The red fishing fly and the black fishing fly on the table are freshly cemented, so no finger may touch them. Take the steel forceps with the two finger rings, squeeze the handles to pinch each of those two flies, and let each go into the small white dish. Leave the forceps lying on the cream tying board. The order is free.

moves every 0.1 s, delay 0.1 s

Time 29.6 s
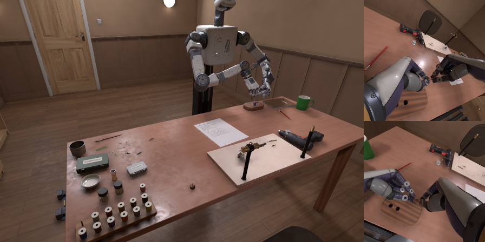C529 R635636597521594526544515411000t515541625i517552626m506543574r490540566l478539560e537609580 L643637602414538465457485589000t515460624i517449625m506457572r490460564l479461557e688599720

Rt503519492i504480491m500500497r500500497 Lt504468485i506530483m500500497l500500498
Rt504527488i505473486m500500497r500500497l500500498 Lm500500497r500500497l500500498
Rt503522490i504477489m500500497r500500497l500500498 Lt506467485m500500497l500500498
R500499500t503523490m500500497r500500497l500500498 L500499500m500500497r500500497l500499498
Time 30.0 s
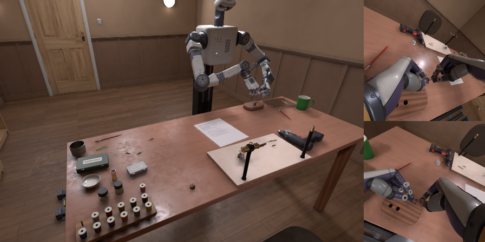C529 R635636597521594526544515411000t514541624i517550625m506543570r490541562l479540556e537609580 L643637602414538465457485589000t511459624i518454624m506457568r491460561l479460555e688599720

R500497500i505477489m500500497r500500497l501501498 L500496500t508468485i506527483m500500497l500499498
R500492500i504476488m500500497l501501498 L500491500r499499498
R501486500t504524489m500500497r500501497l500501498 L501486501m500499498l500499499
R501480500t504525489i505475487m500500497l500500498 L501480501l500499499
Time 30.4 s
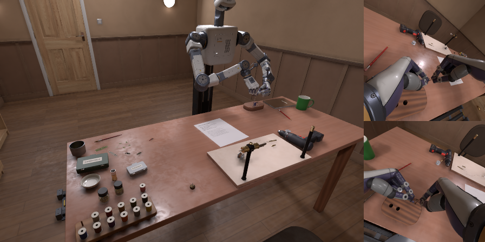C529 R635635597521594526544515411000t514541624i517550625m506543566r490540559l479541554e537609580 L643635602414538465457485589000t510457624i518454624m506456565r490460558l479459552e688598720

R501476500t504527488i505473486m500501498l500501498 L500476500r500499499
R501473499t505529486i506471484r500501499e509488492 L501473499m500499499e511483499
R502471496t505531485i506470483m500501499l500501499 L503471497r500499499
R505475490500500499500t506532484i506470482r499501499 L510474493499500499500r500499499
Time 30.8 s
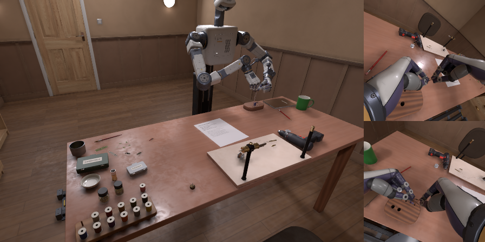C529 R635625597521594526544515411000t513541624i517549625m506544564r490541557l478542551e540606578 L644627602414538465457485589000t510457624i518454624m506455563r490458557l478458551e692593720

R510482481499500499500r499501499 L519481486498500498500
R517490473498500498500 L529489480498500498500
R522496466497500497500t505525489i504477488 L537496474497500497500
R523500464497500496500t505516494i503485493m500501499r500501499 L540500472497500497500r500499500
